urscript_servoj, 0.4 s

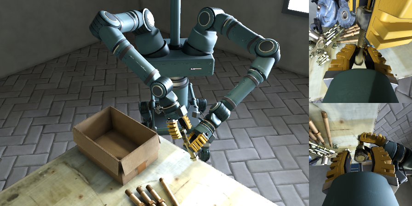R joints 20 63 36 96 102 -26 10, 637 -26 184, 33 38 -87, -78 62 -2, 46. L joints 36 83 42 93 136 12 101, 659 6 121, 59 -69 -41, -79 -40 -47, 16. Torso joints 57. Camera 1517 -141 933, -82 1 -57, 3 100 -3
servoj([0.3495, 1.0936, 0.6269, 1.6705, 1.7776, -0.4589, 0.1708]) # right
rq_move(120) # right
servoj([0.6288, 1.4477, 0.7246, 1.6233, 2.3710, 0.2163, 1.7605]) # left
rq_move(207) # left
set_torso([0.057])

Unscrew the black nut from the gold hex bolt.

servoj([0.2711, 1.0492, 0.5110, 1.6673, 1.9199, -0.3783, 0.9999]) # right
rq_move(125) # right
servoj([0.6294, 1.4459, 0.7251, 1.6259, 2.3714, 0.2173, 1.7608]) # left
rq_move(234) # left
